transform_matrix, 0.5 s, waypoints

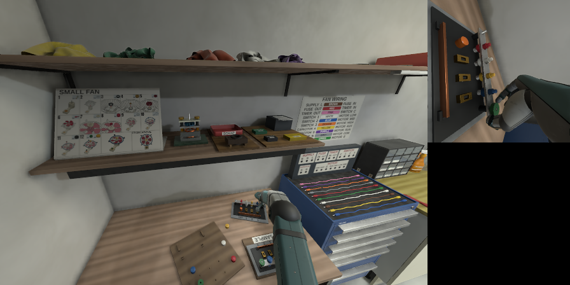R 799 -216 64, 13 -45 -88, 96 29 0, 19, tips 15 23 124, 15 70 125, 6 43 74. Base. Camera 33 169 872, 92 -4 -39, -4 -100 0
matrix: -0.253 0.958 0.133 0.799 0.845 0.286 -0.452 -0.216 -0.471 -0.002 -0.882 0.064; gripper: 0.019; thumb: 0.015 0.023 0.124; index: 0.015 0.070 0.125; middle: 0.006 0.043 0.074
base: 0.000 0.000 0.000

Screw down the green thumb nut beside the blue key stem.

matrix: -0.253 0.958 0.133 0.798 0.845 0.286 -0.451 -0.216 -0.470 -0.001 -0.883 0.065; gripper: 0.000; thumb: 0.017 0.050 0.118; index: 0.019 0.043 0.118; middle: 0.006 0.043 0.071
